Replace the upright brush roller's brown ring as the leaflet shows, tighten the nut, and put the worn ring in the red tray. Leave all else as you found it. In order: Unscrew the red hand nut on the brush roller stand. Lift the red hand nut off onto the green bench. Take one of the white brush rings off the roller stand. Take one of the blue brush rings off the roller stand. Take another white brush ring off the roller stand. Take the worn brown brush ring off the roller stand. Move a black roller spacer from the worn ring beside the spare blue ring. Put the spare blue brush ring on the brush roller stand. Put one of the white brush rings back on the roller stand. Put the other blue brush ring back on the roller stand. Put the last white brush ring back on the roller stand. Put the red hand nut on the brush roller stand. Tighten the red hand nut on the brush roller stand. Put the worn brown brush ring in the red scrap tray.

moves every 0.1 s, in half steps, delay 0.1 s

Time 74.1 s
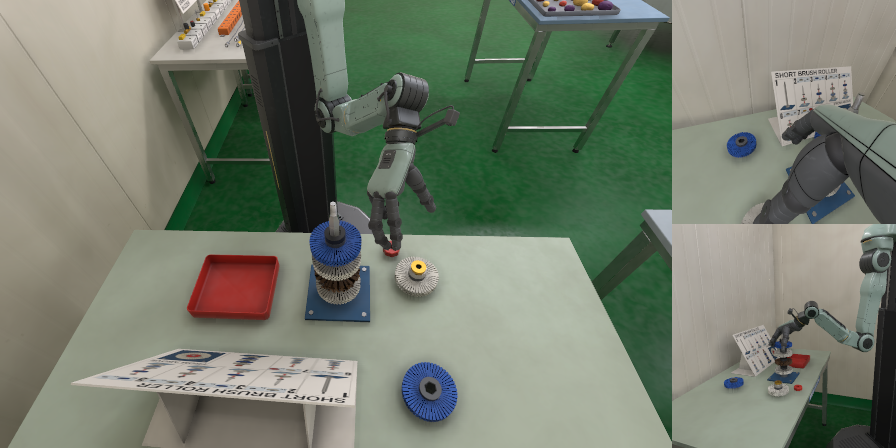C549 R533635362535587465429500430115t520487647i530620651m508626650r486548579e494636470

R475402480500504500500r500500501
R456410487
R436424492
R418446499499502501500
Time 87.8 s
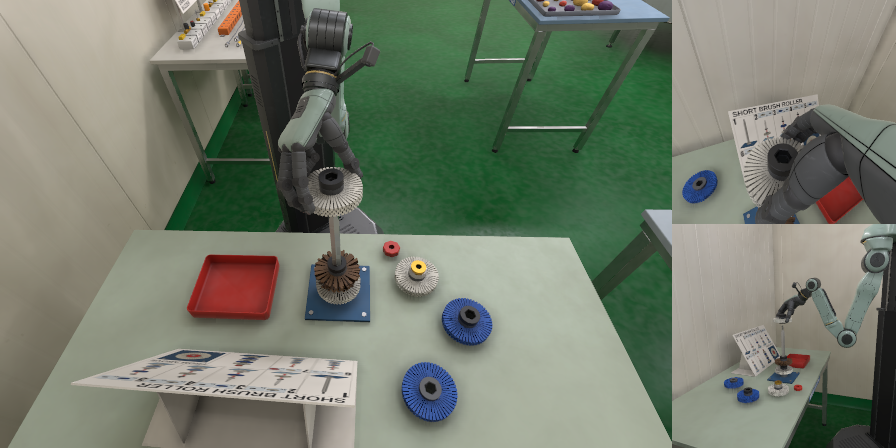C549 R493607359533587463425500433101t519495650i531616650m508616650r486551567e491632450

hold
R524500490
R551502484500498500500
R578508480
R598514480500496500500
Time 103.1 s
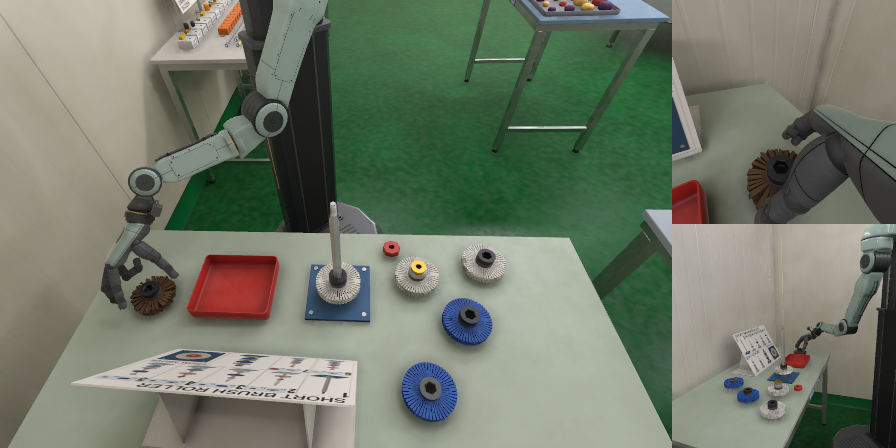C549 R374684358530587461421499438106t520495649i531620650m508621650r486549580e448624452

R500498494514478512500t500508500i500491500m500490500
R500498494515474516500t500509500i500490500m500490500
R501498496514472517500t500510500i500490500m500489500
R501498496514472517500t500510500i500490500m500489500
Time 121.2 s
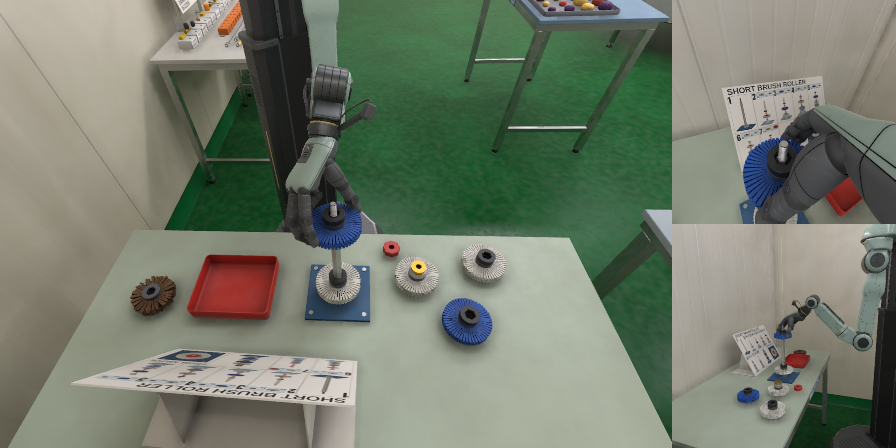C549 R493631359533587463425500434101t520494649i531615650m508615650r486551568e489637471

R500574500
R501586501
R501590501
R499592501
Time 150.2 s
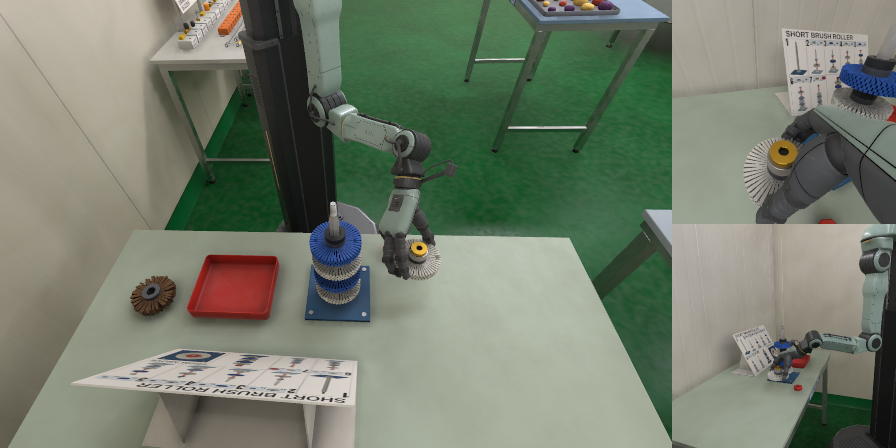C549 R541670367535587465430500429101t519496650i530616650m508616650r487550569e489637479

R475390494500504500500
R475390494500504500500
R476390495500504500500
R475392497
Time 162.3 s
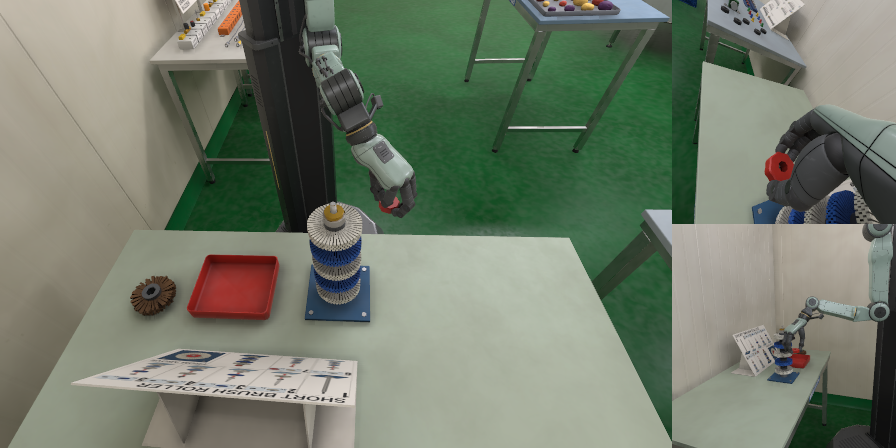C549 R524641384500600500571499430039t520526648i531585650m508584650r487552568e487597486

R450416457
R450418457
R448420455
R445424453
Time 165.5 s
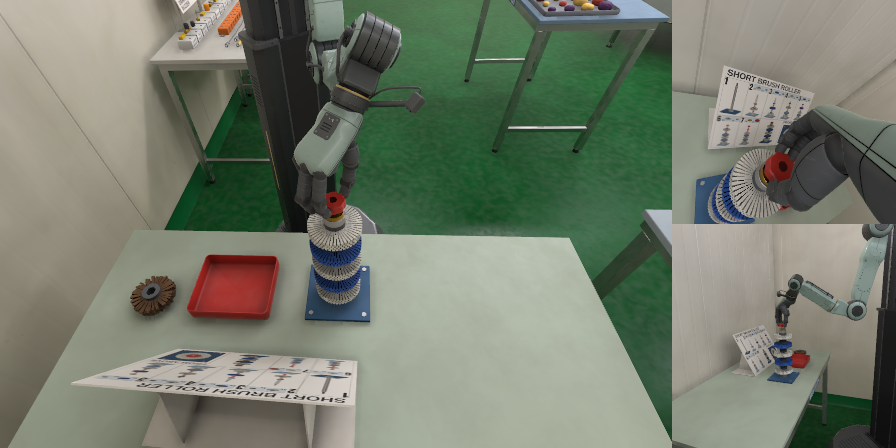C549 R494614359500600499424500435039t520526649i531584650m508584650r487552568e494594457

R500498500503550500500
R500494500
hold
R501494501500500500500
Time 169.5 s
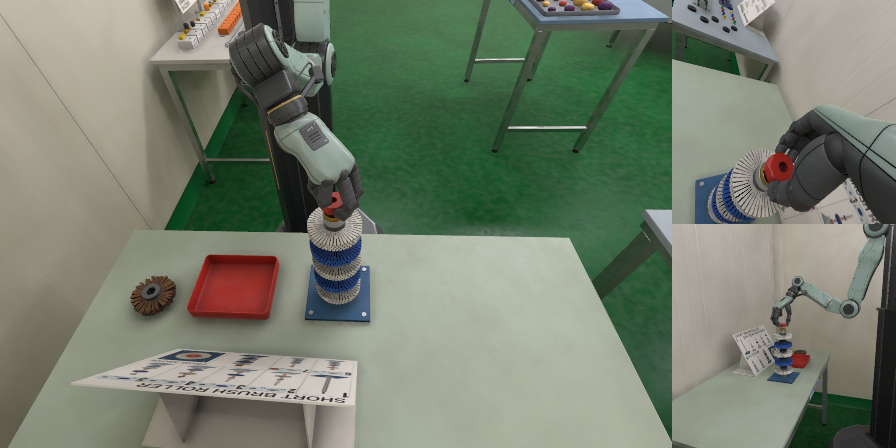C549 R494614359500600500562500422038t518526648i531584650m508583650r487549570e483593453

R501500501500574500500t503517497m500493498r500501498
R501500501499572501500t503516497r500502499
R503500500499570501500
R503500500500570503500r500501499
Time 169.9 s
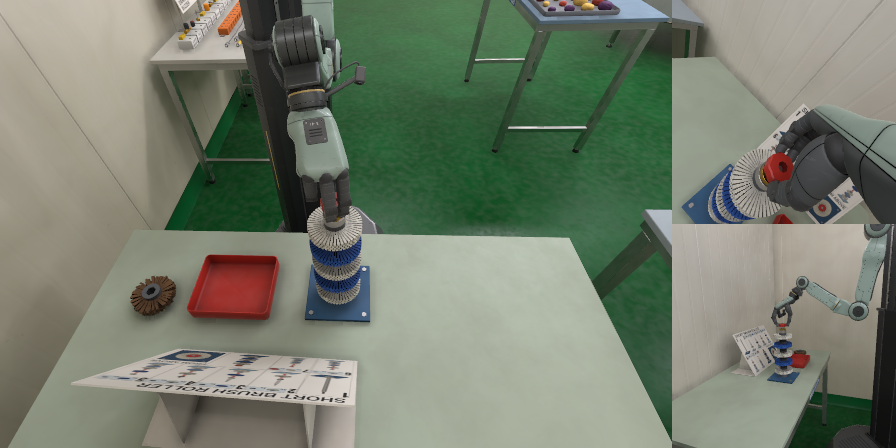C549 R494614359501600500511500401039t519526649i531584650m508583650r487551568e487596464

R503500500501570501500t504517496
R503500500500570500500
R503500500499572501500
R503500500501576501500t504519496i499491498m500492498
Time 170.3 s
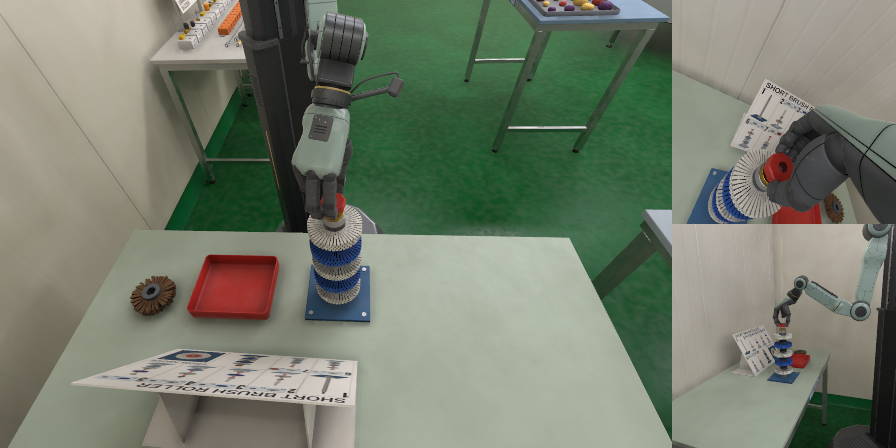C549 R494614359501600500458500409038t519526648i531584650m508583650r487552567e490596465

R503500500501580501500t503516497i499492498m500494498
R504500499501584501500t501506499i500497499m500497499
R504500499501586501500t499499500i500499500m499500500
R501500499501562501500t500499500i500501500m500501500
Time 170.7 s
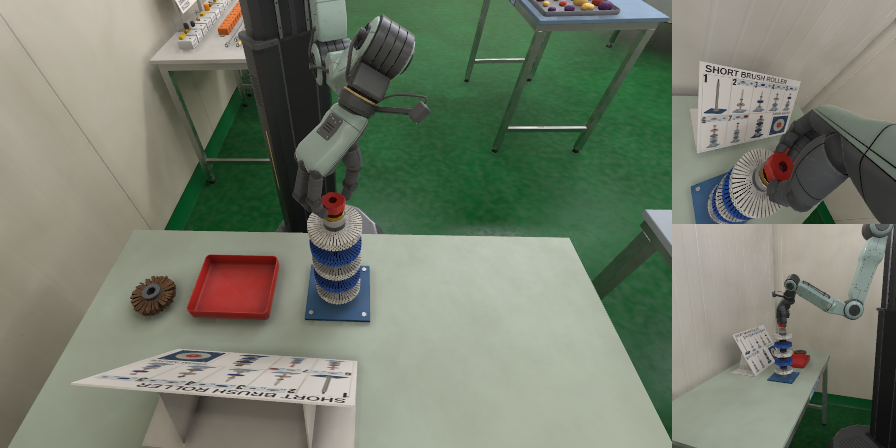C549 R494614359500600499413500451040t519526648i531585650m508584650r487552567e495593455

Rt501499500
R501500501501478499500t501499500i500501500
R501498501501436499500t501498500i500502500m500502500
R499498501500418500500t500494500i500507500m500507500r500499503
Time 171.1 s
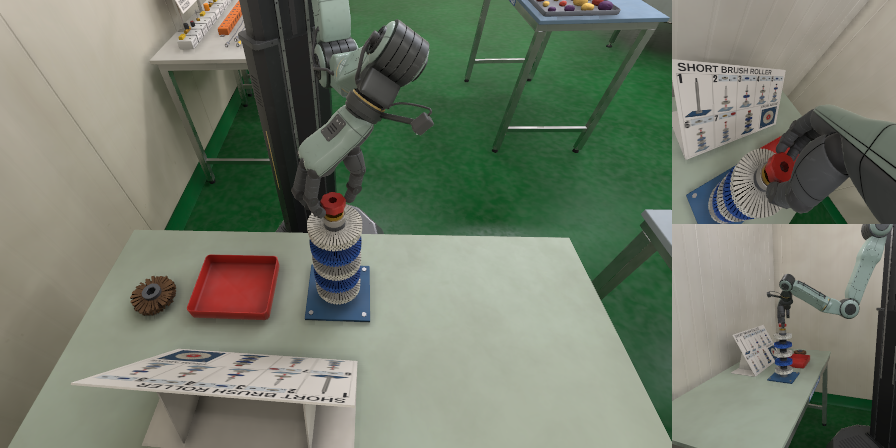C549 R494614358500600500411500454043t519524648i531587650m508586650r487552567e497592450

R499500501500418500500t500495500m500509500r500498506
R500500500500420500500t500497500m500506500r500499506
R501500499499424499500m500501500r500499507
R500500500499428499500r500499506
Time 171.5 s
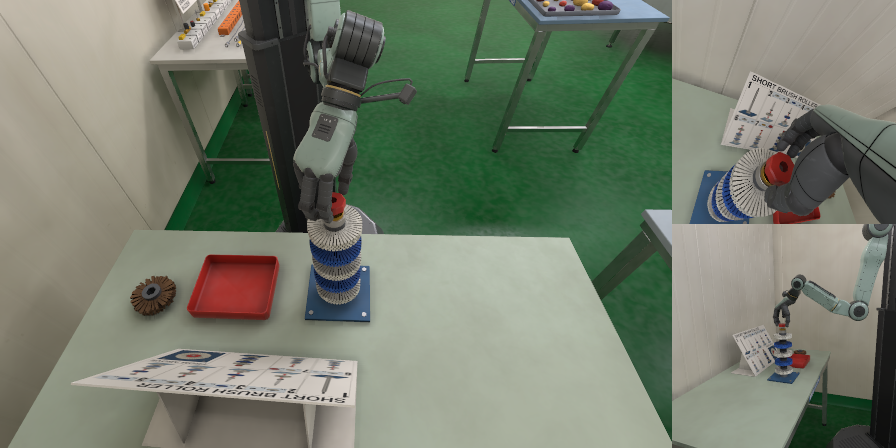C549 R494614359499600501455501411056t519519648i531593650m508595650r487550573e492595462

R499500501499430499500r500498505
R499500501499430499500r500499503
R500500500499430499500
R499500499499430499500
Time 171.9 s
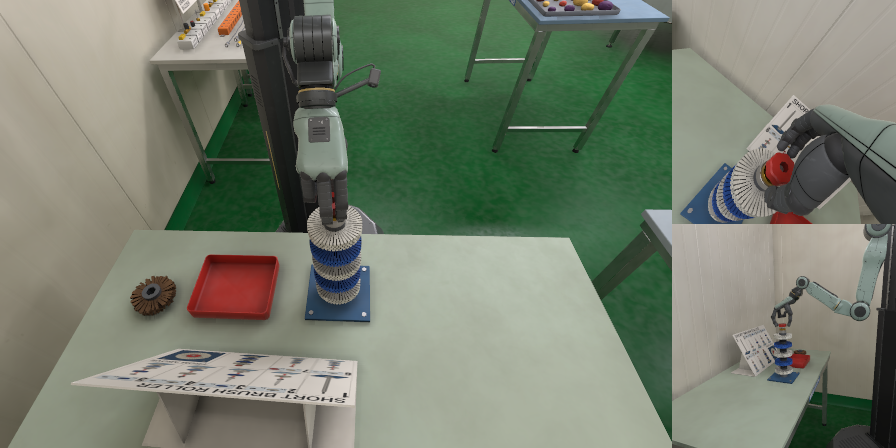C549 R494614359499600500508500400056t519519648i531593650m508594650r487548579e488596465

R499502499501430499500
R499500499501428499500
R500500500501424499500
R500500500501418499500
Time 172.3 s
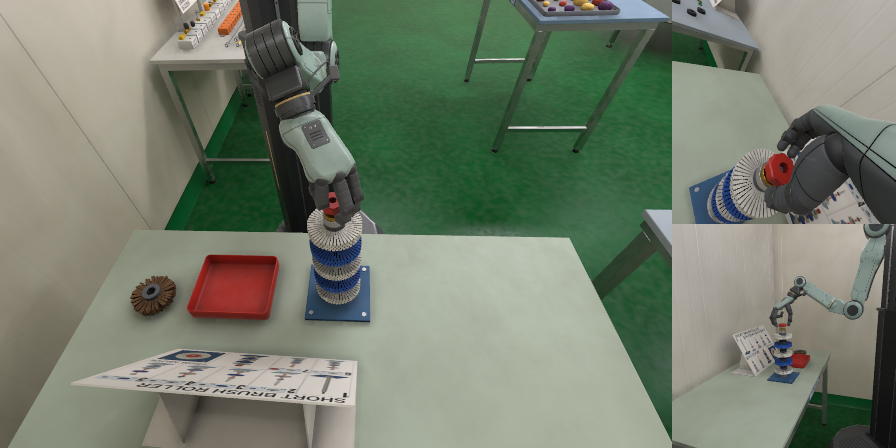C549 R494614359499600500559500420056t519519648i531593650m508594650r487548580e485594458

R497500500501414499500t500503500i500497500m500497500
R499500499501410499500t500507500i500493500m500493500
R499498499501422499500t500509500i500491500m500490500
R500498500501458499500t500504500i500495500m500495500
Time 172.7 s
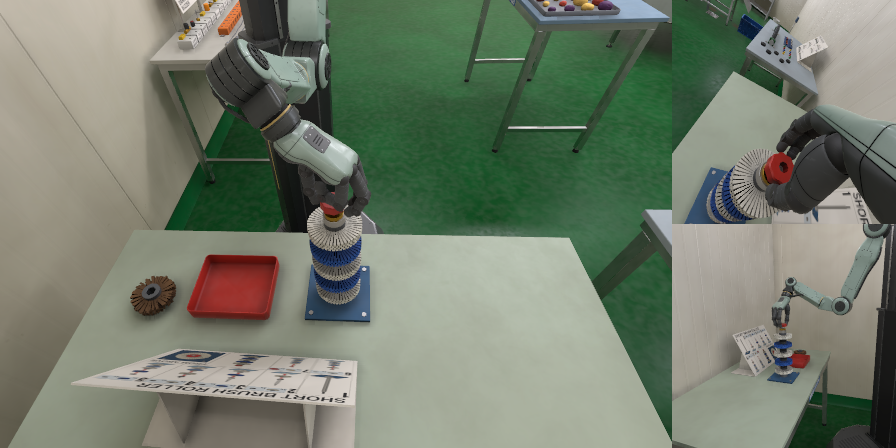C549 R494614358500600499596500473046t519523649i531588650m508589650r487548580e480589443

R501498501503488500500t500499500i500499500m500499500
Rt501510498i499495499m500496498r500500499
Rt502525494i498488497m500489496r500500496
Rt504537489i498483496m500484494
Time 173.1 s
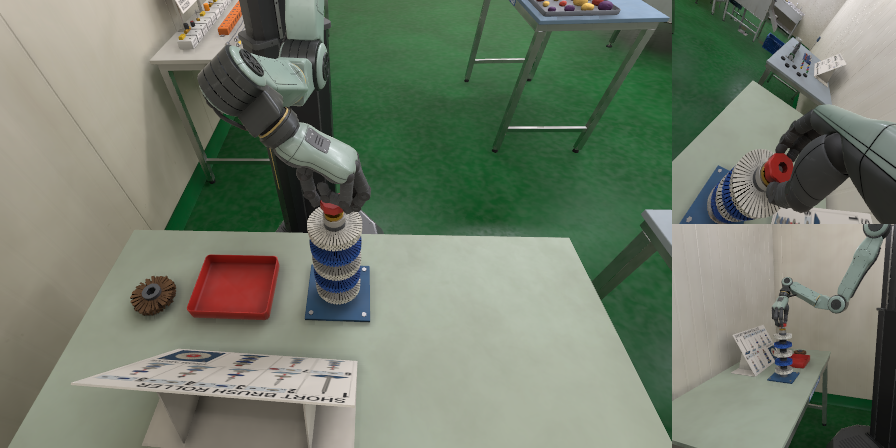C549 R494614359500600500599500484040t519525648i531584650m508584649r487548579e479587437

R500500500500502500500t504534490i498485496r500500496
R501500501500532500500i498484496m499484495r500500497
R501500501500572500500t503530491i498485496m499486495r500500497
R501500501500588500500t503528493i499486497m499487496r500501497
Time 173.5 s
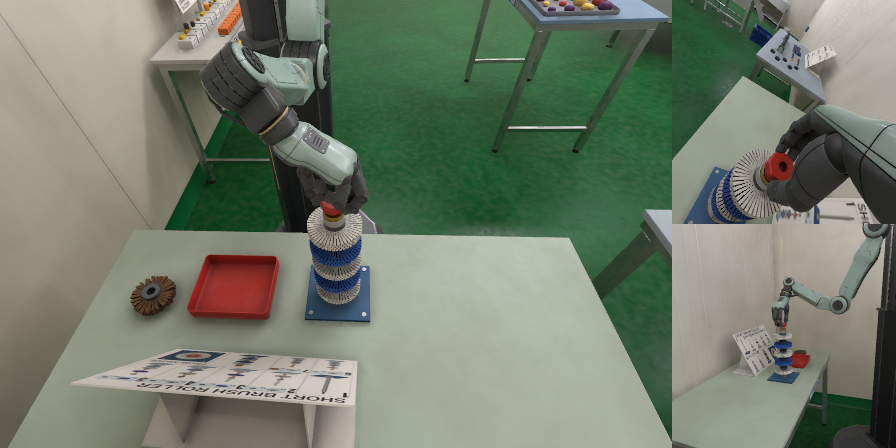C549 R494614359500600500594500467038t519526648i531584650m508583649r487548574e480588440

R501500501499588501500t503525494i499488497m500489497r500501497
R503500500499584501500t503522495i499489498m500490497r500501497
R501500501500578500500t503520496i499490498m500491497r500501497
R501502501500576500500t502518497i499492499m500492498
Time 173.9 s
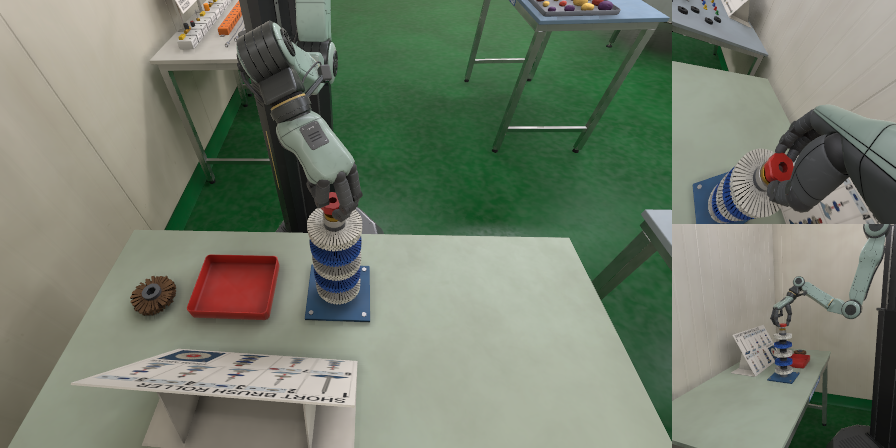C549 R494614359500600501554500416038t519526648i531583650m508584649r487550570e484594456

R501502501499574501500t503517497i499492498r500501498
R501500501499570501500t503516497i499493498m500493498r500502499
R501502501499570501500t503515497
R503502500499572501500
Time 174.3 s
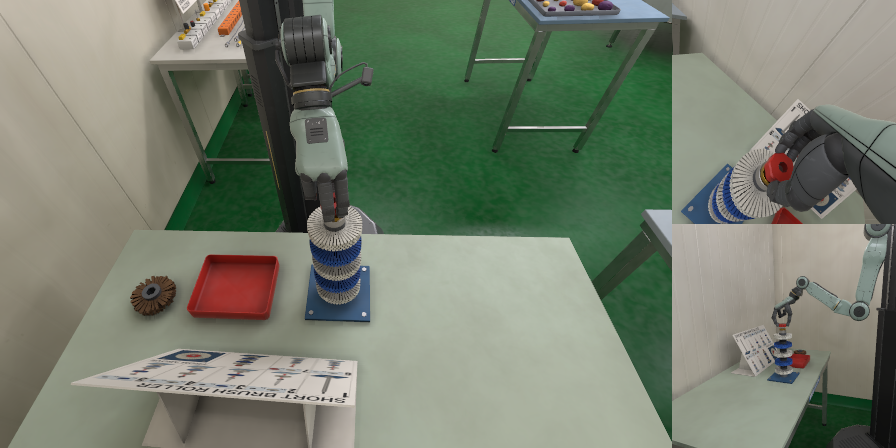C549 R494614359501600500502500400039t519526649i531584650m508584650r487552568e488596465

R503500500501572501500t503516497
R501502499501572501500t503519496i499491498m499491497
R501502499500574500500i499490498
R503500500500578500500
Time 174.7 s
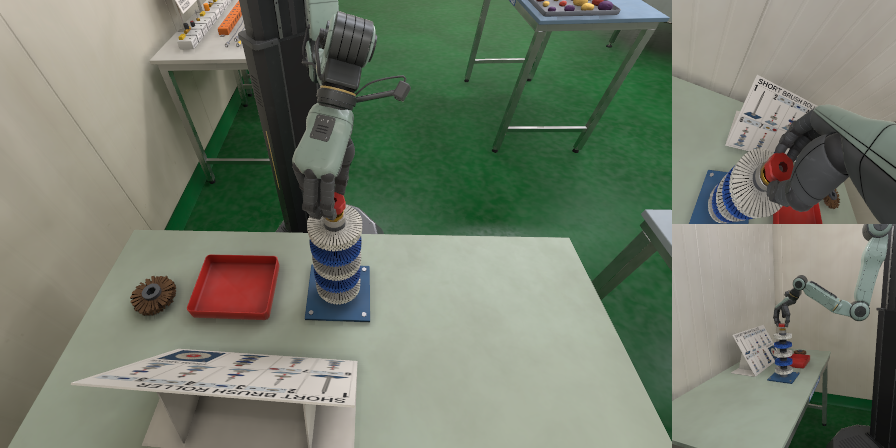C549 R494614359501600500449500414039t519526649i531584650m508584649r487552568e491596464

R501502499501582501500t501509498i499495499m500496499
R501502499501586501500t500499500i500499500m501500500
R503500500501572501500i500501500
R503500500501538501500t500499500i500501500m500501500
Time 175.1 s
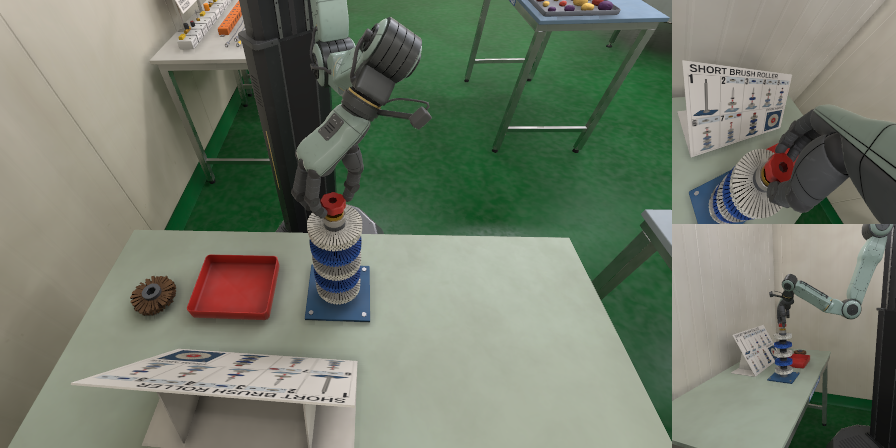C549 R494614359501600499409500459041t518525649i531585650m508585650r487552568e496593452

R501500501503492500500i500501500
R499500501503448500500t500498500i500502500m500501500
R499500501500422500500t501495500i500506500m500505500r500499501
R500500503500416500500t501494500i500507500m500507500r500498505
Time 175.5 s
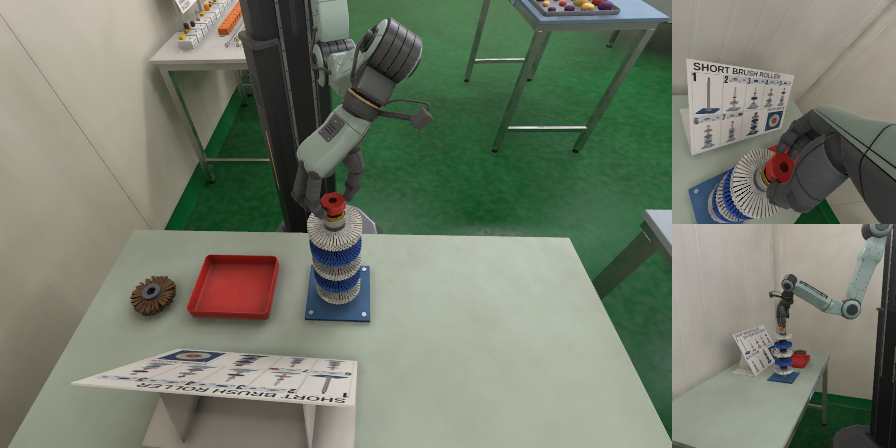C549 R494615358500600501417500444045t518523649i531587650m508587650r487552568e496593452

R500500500500420500500t501496500r500497508
R499500499499424499500t500499500r500497508
R500500500499426499500r500499506
R500500500499428499500i499500500r500500504
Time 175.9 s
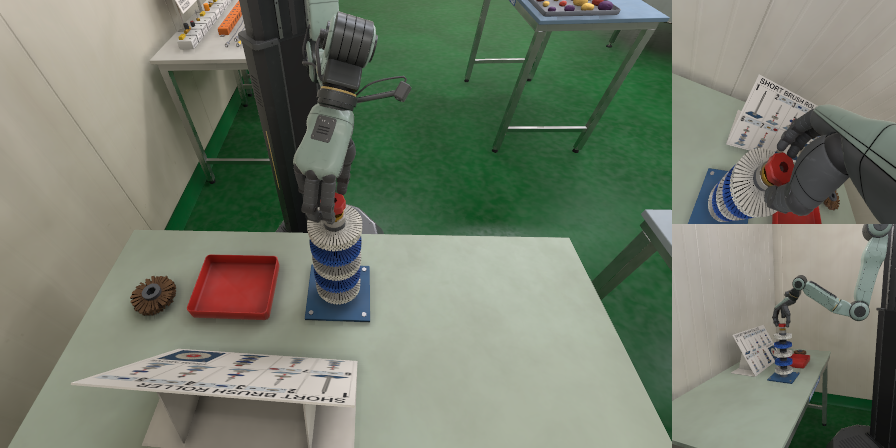C549 R494615359500600501464501407055t519519649i531593650m508593650r487548576e491595463

R499498501499430499500
R499498501499430499500
R499500499499430499500
R499502499499428499500
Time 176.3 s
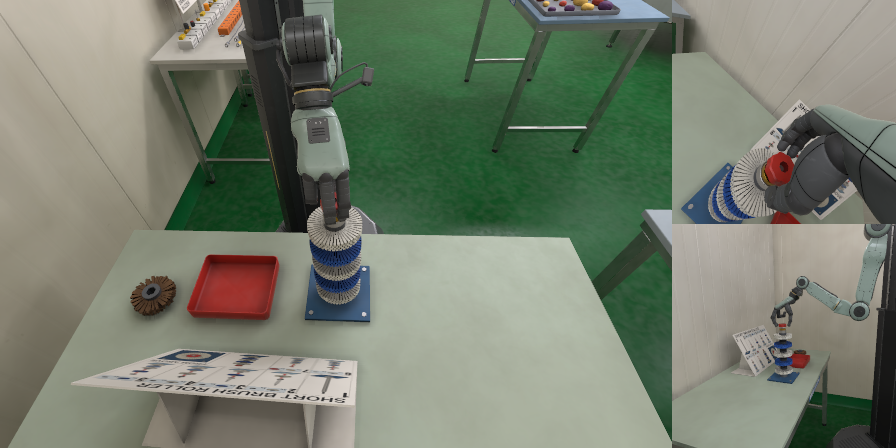C549 R494614359499600500517500401055t519519649i530593650m508593650r487549579e488596465

R500500500500428497500
R499500499501426499500
R499500499501420499500
R499500499501414499500t500502500i500498500m500498500
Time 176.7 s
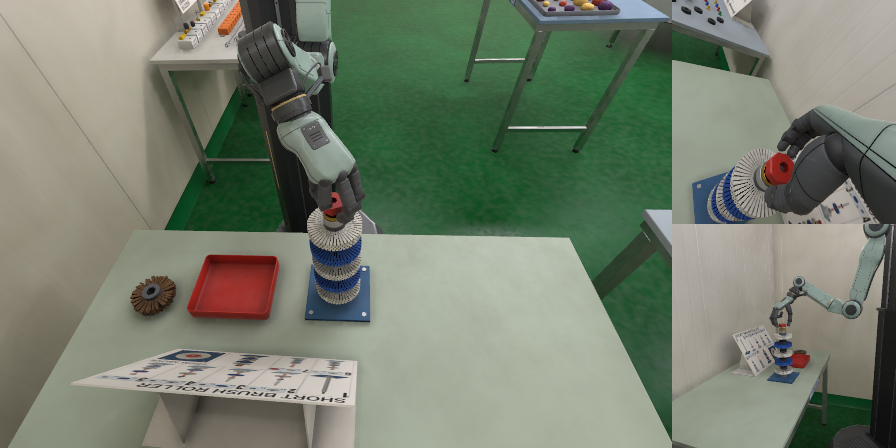C549 R494615359499600500568500426055t519519649i530593650m508593650r487549579e484594456

R499498499500410500500t500506500i500495500m500494500
R500498500501414499500t500509500i500492500m500491500
R500498500503446500500t500504500i500495500m500495500
Rt500499500i500495500m500495500
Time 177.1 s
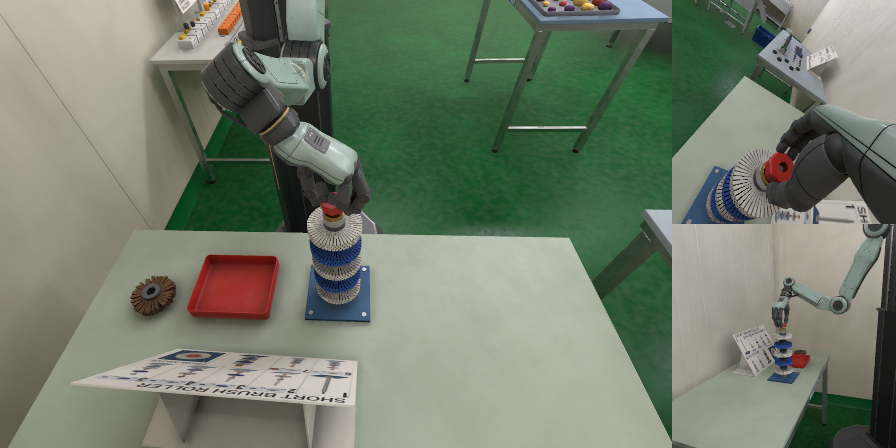C549 R494614359500600499598500481043t520524649i530587650m508586650r487549579e480588440

Rt500506499i500498500m500497499
R501500501501500499500t501522495i499491498m500491497r500500497
Rt503535490i499485496m500485494
Rt504536489i499485496m499485494r500500496
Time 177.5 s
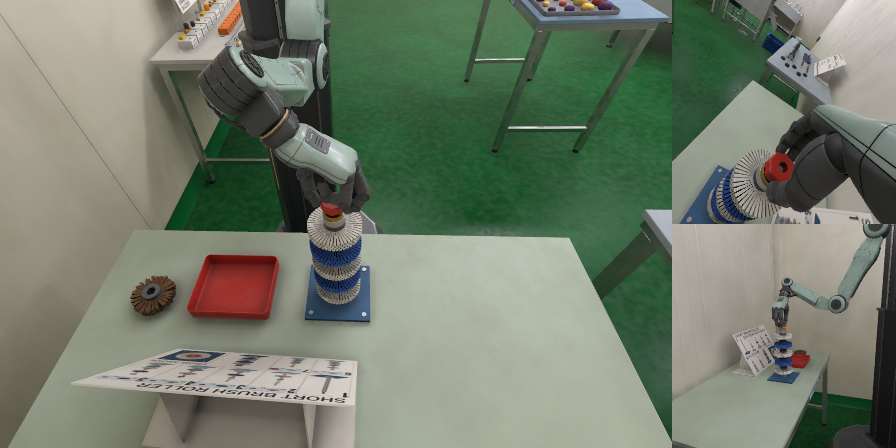C549 R494614359500600500599500484039t520526648i530584650m508584649r487549578e479587437

R503498500500506500500t503534490i498484496m499484495r500500497
R503498500500540500500t502531491i498486496m499485495r500500497
R503500500499576501500t502527493i498488497m500487496r500500497
R501500501499588501500t502524494i499490498m500489497r500501497
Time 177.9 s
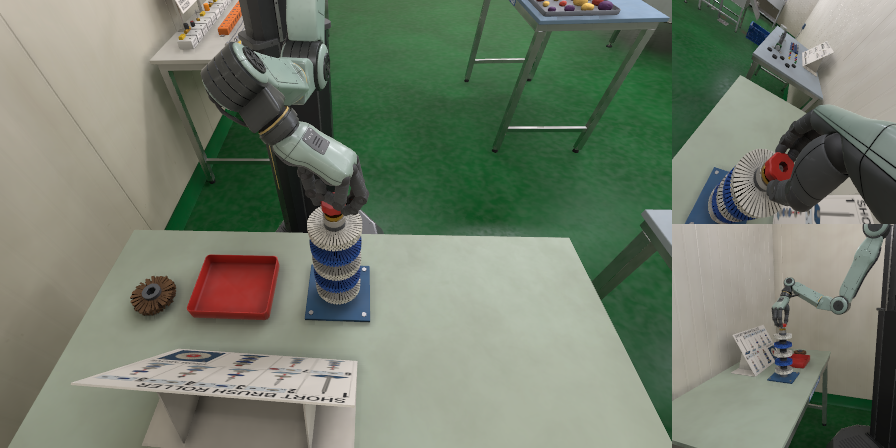C549 R494615359500600501593500464038t520526648i531583650m508584649r487549574e480588440

R500500500500588500500t502522495i499491498m500490497r500501497
R501500499500584500500t503520496i499492498m500490497r500501497
R500500500499578501500t503519496m500491497r500501497
R501500501499574501500t503518497i499494499m500492498
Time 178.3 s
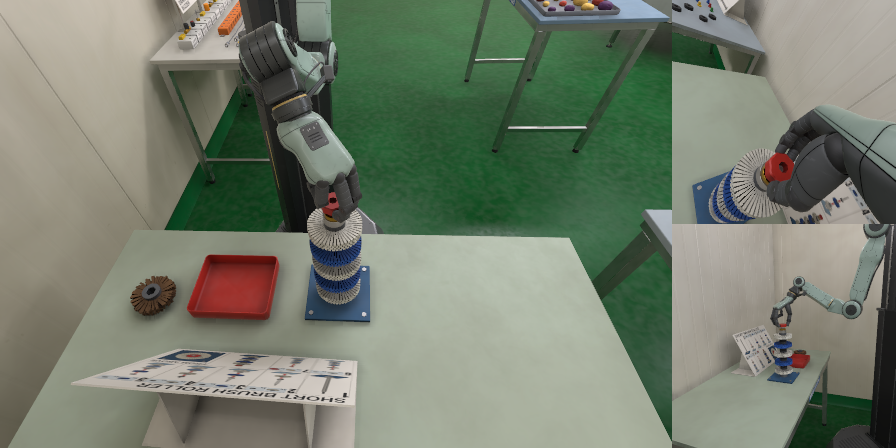C549 R494615359500600501552501414039t519526649i531583650m508584650r487550570e484594456

R501500501499572501500r500501498
R501500501499572501500t503518496r500501499
R500500500499572501500i499493498
R501500499500570500500t502516496
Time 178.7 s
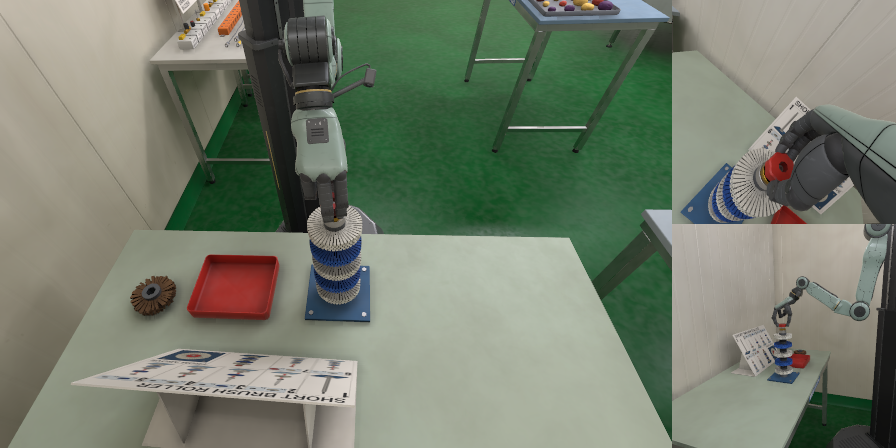C549 R494614359500600500499500400039t520526649i531584650m508585650r487551567e488596465

R501500499500570500500
R503500500499572501500t502519496i499492498m499490497
R503500500500576503500t503521495i499491498
R501500499501578501500t503519496i499492498
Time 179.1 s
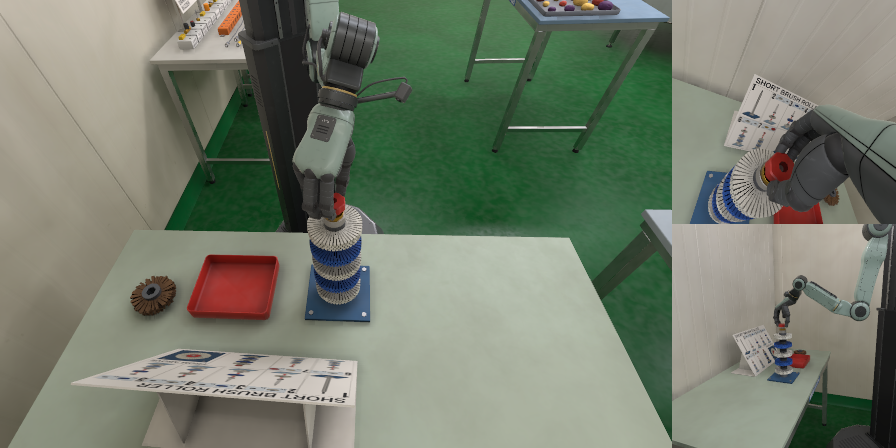C549 R494615359500600500447500415039t519526648i531584650m508585650r487551567e491596464

R500500500500582500500t501508499i500497500m500496499
R500500500500588500500t500499500i500501500m501500500
R501500499501566501500m501501500
R501500499503530500500t500499500m500501500
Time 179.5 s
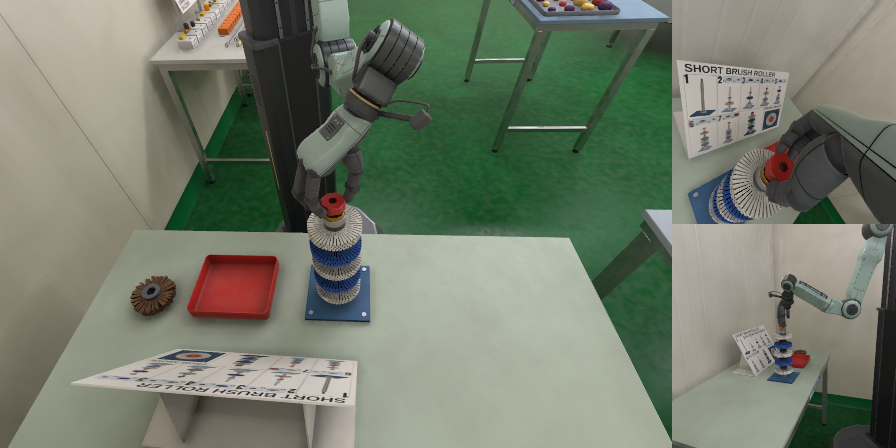C549 R494615359500600499408500462041t519525649i531585650m508586650r487551567e497592452

R501500501503484500500t500499500i500501500
R500498503501440501500t500497500i500503500m500501500
R500498503500418500500t500494500i500506500m500507500r500499502
R499500501499416499500i500506500r500499506
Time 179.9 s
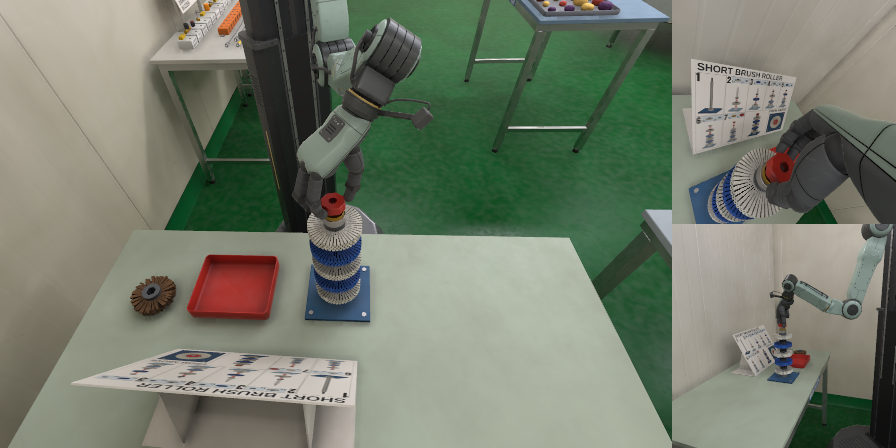C549 R494615359500600501419500442045t519523649i531587650m508588650r487551567e496593453

R499500501499420499500t500497500r500497508
R500500500499424499500i500502500r500498508
R500500500499428499500r500499506
R500500500499430499500m500499499
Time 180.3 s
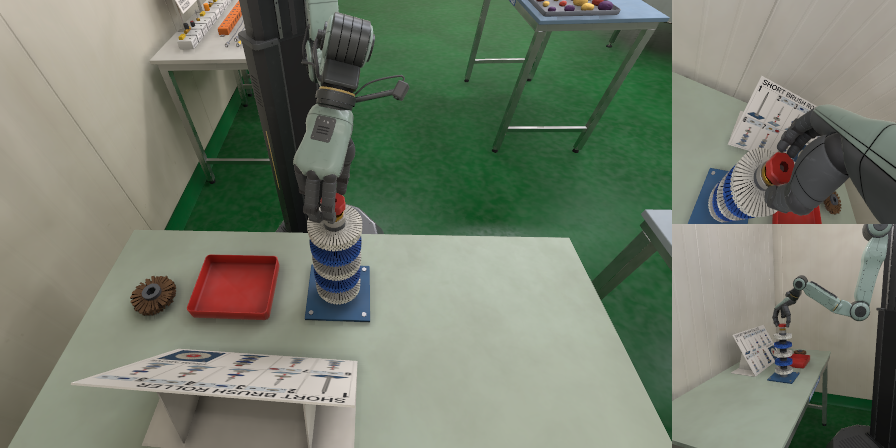C549 R494615359500600501466501406055t519519649i531592650m508594650r487548577e491596464

R499500501499430499500r500500502
R499498499499428499500
R499498499499430499500
R499500499500430500500
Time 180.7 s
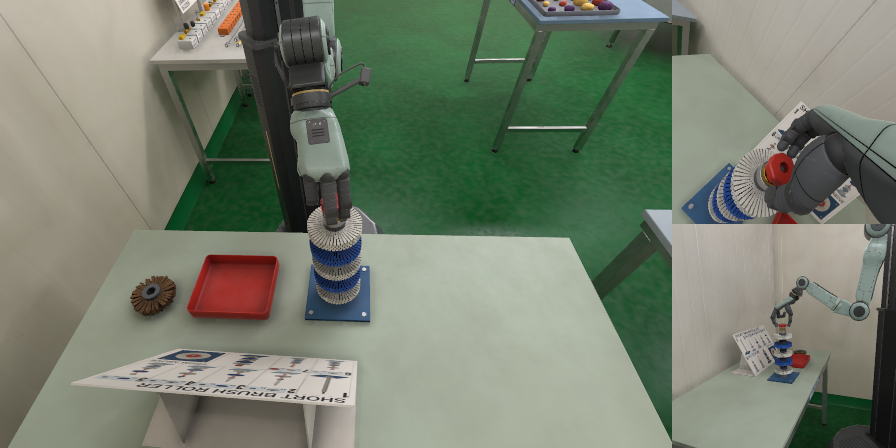C549 R494614359500600500520500402055t519519649i531593650m508593649r487548580e488596465

R499500499500428500500
R500500500501424499500
R500500500501418499500
R499500499501414499500t500503500i500498500m500498500
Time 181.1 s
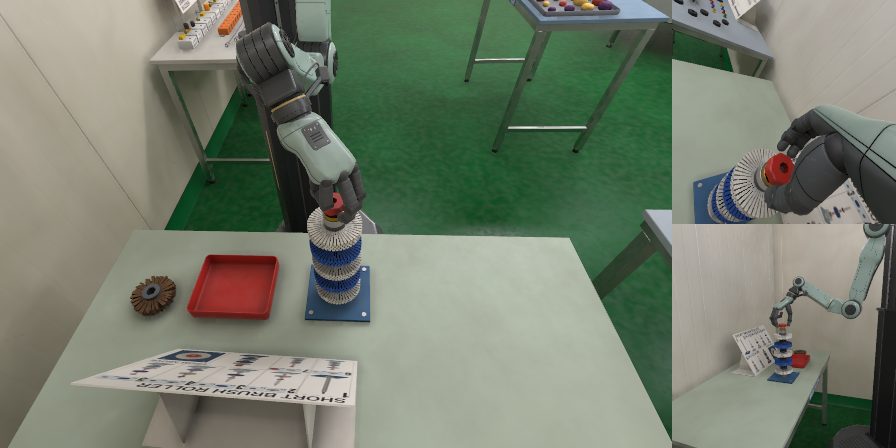C549 R494615359499600500570500429055t519519649i531593650m508593649r487548580e484594456

R499500499501410499500t500506500i500494500m500494500
R499498499501418499500t500509500i500491500m500491500
R500498500501454499500t500504500i500496500m500496500
R501498501503486500500t500499500i500496500m500496500
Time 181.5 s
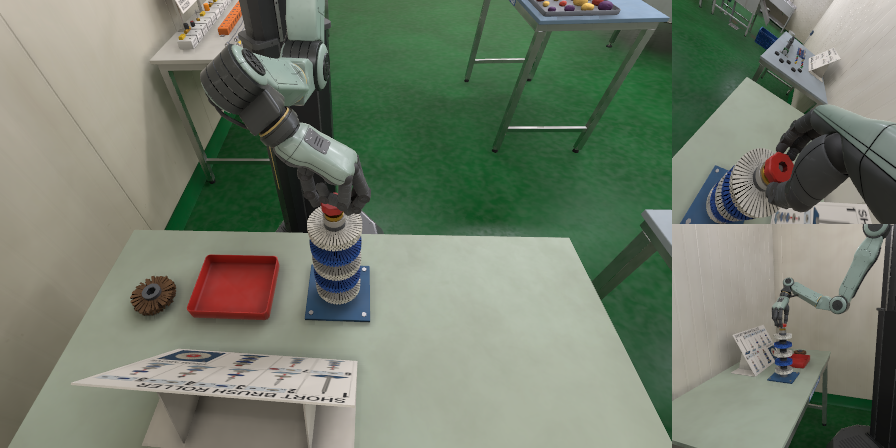C549 R494615358500600499598500482042t520524649i531586650m508586649r487548580e480588439

Rt500509498i499497499m500497499r500500499
Rt502524494i499490498m499490497r500500497
R500500500500512500500t504537489i498484496m499484495r500500496
R500500500500548500500m499485494r500500496
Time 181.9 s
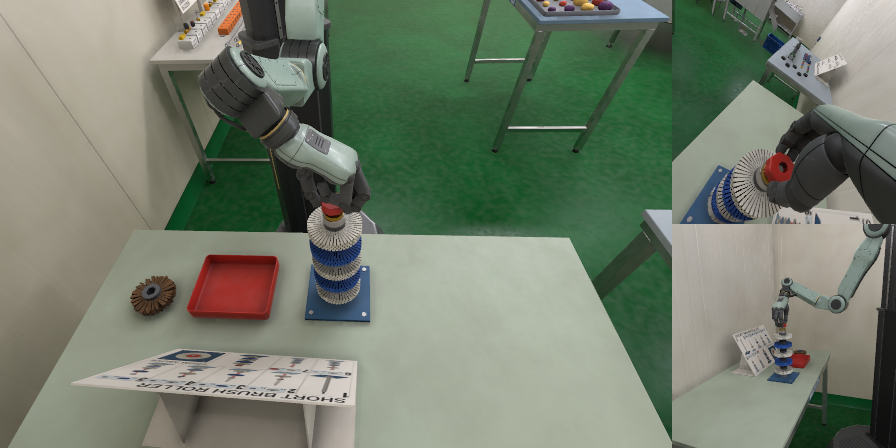C549 R494615359500600500599500483038t519526648i531583649m508584649r487548577e479587437

R500500500500580500500i498484496m500484495r500500497
R501500501500588500500t503532490i498485496m500485495r500500497
R501500501499588501500t502527493i498487497m500487496r500500497
R501500501499582501500t503524494i498489497m500489496r500501497
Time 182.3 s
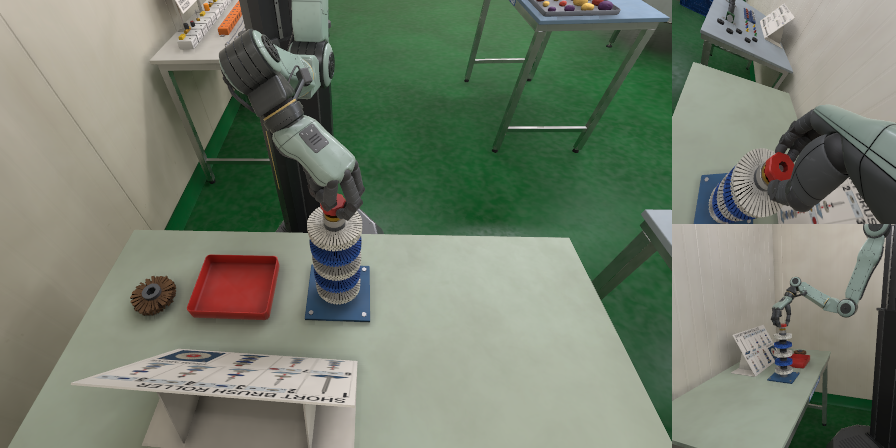C549 R494615359500600501573500432037t518527648i531583649m508584649r487548573e482592450

R501500501499576501500t503521495i498490498m500490497r500501497
R500500500499574501500t503519496i499491498m500491497r500501497
R500500500499572501500t503518496i499492498
R500500500500572500500t503517497m500492498r500501498
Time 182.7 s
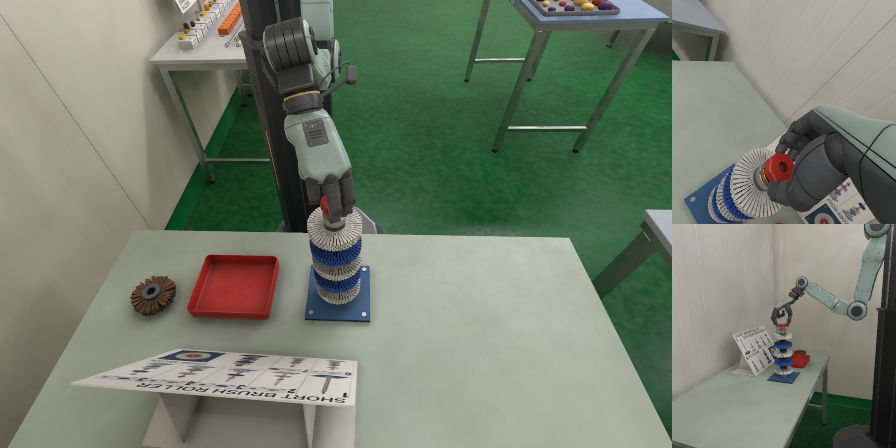C549 R494615359500600500523500403038t519527648i531583649m508584649r487550569e487595463

R501500501500572500500t503518496r500502499
R501500501499570501500t503519496i498491498m500491497
R501500499500570503500
R501500499501572501500t503520496
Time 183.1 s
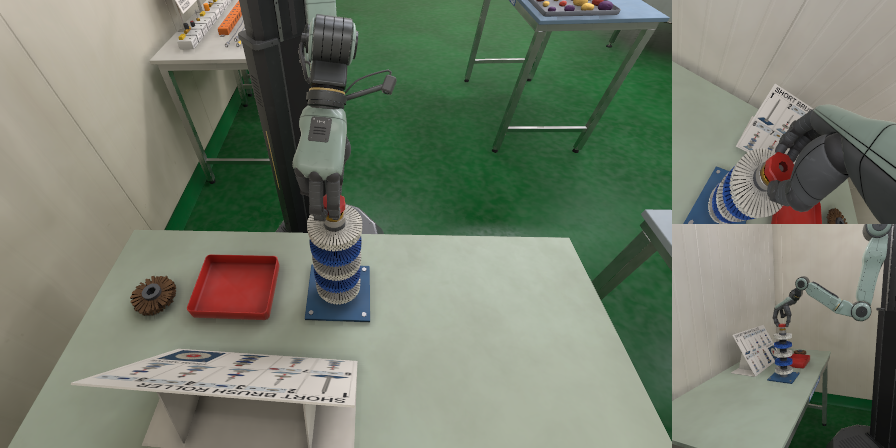C549 R494615359500600500470500405038t519527648i531584649m508584649r487551568e489596466

R500502500500576500500m500490497
R501500499501580501500t502515497i499493499m500493498
R501500499501584501500t501505499i500498499m500498499
R501502499501584501500t500499500i500500499m500501500
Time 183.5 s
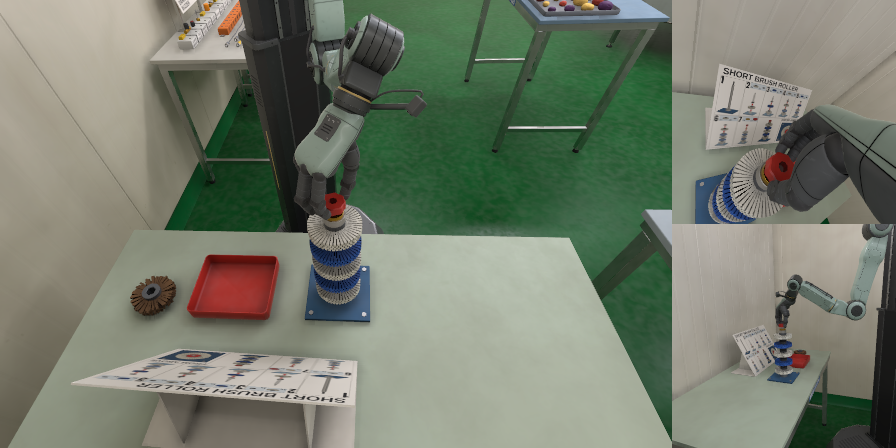C549 R494615359500600499421500438038t519527648i531584650m508584650r487552568e494594458

R500500500501558501500i500501500
Rt500499500
R501500501503474500500i500501500m500501500
R501500501501432499500t501497500i500503500m500503500
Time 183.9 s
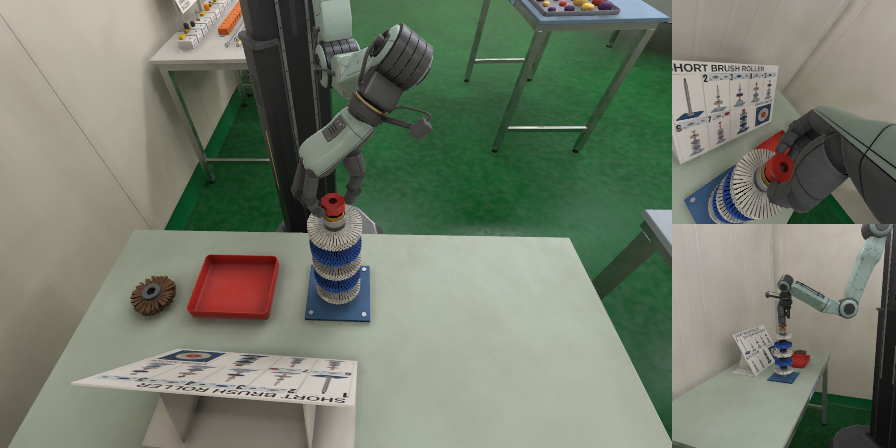C549 R494615358500600500406500465042t518524648i531585650m507586650r487552568e498591449

R500500503500416500500t501494500i500507500m500507500r500499503
R499498501500418500500r500498507
R500500500500422500500t500497500r500497508
R500502500499424499500i500502500m501501500r500499506
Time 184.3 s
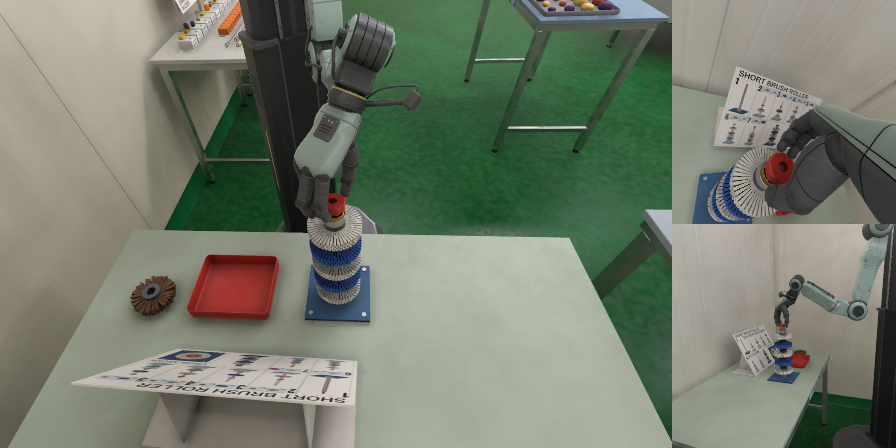C549 R494615359500600501443501418054t519519648i531592649m507593650r487550573e493595460

R500500500499428499500r500499505
R499498501499430499500
R499500501499430499500
R500500500499430499500
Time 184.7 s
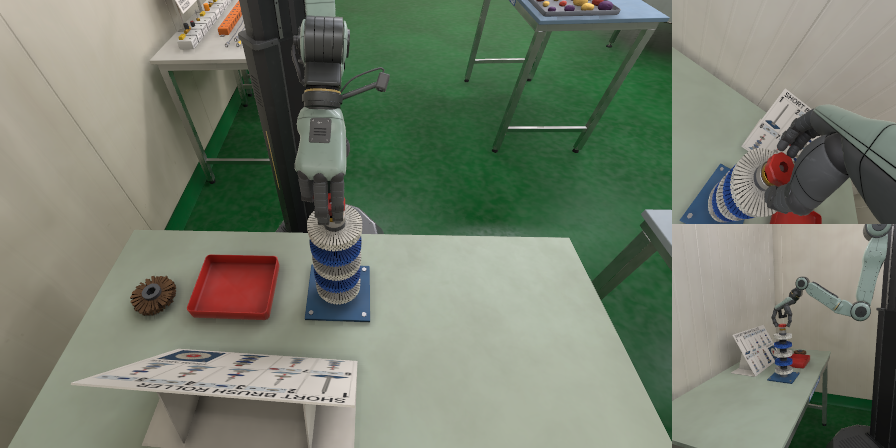C549 R494615359499600501495501400055t519519648i531593649m508593650r487548579e489596466

R499500499499430499500
R499502499501428499500
R500500500501426499500
R500498500501422499500
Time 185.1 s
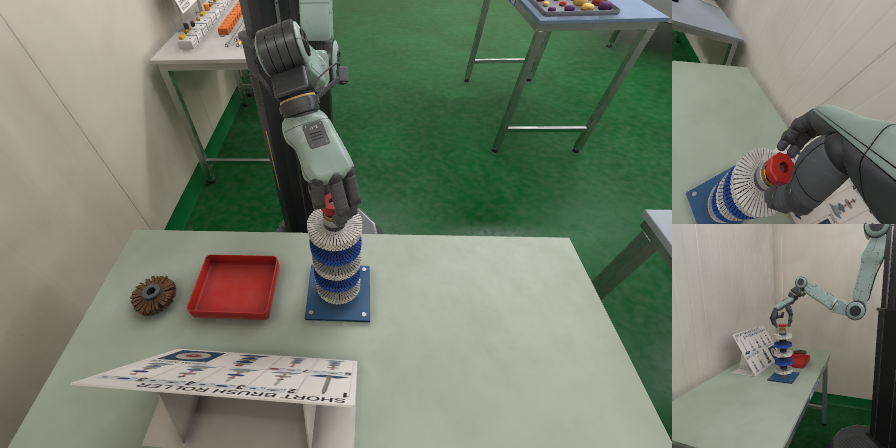C549 R494615359499600500549500413055t519519648i531593649m508593650r487548579e486595461

R499500499501418499500
R499500499501414499500t500504500i500497500m500497500
R499500499501410499500t500507500i500494500m500493500
R500498500501424499500t500510500i500491500m500490500
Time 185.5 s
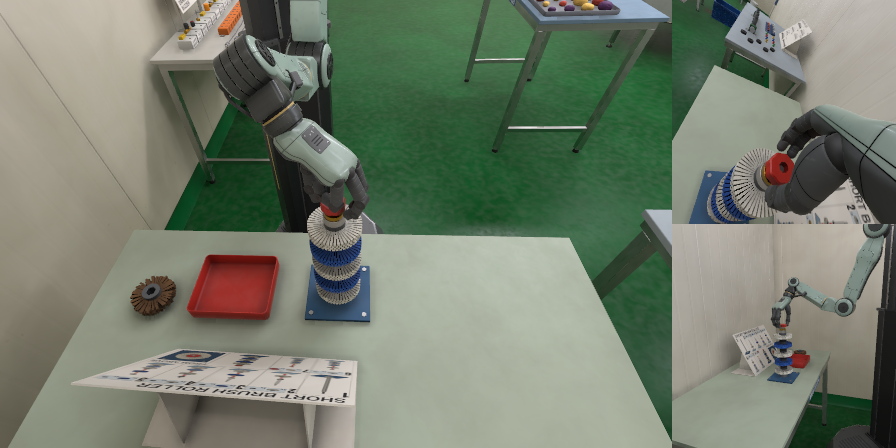C549 R494615359500600499591500459052t519521649i531591649m508592650r487548579e481591447

R500498500501462499500t500504500i500496500m500495500
R501498501503490500500t500498500i500496500m500496500
Rt500505499i499499500
Rt502521496i499492499m499491497r500501498
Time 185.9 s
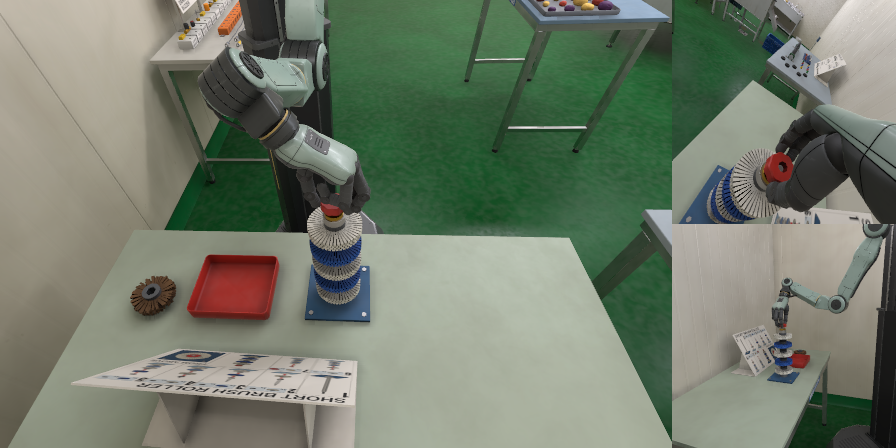C549 R494615359500600500599500484042t519524649i531585650m508585650r487548579e479587437

Rt503534490i498486496m499485494r500500496
R500500500500504500500t503534490m499485494
R500500500500536500500t503531491i498486497m500484495r500500497
R501500501500574500500t502528493i498487498m500486496r500500497
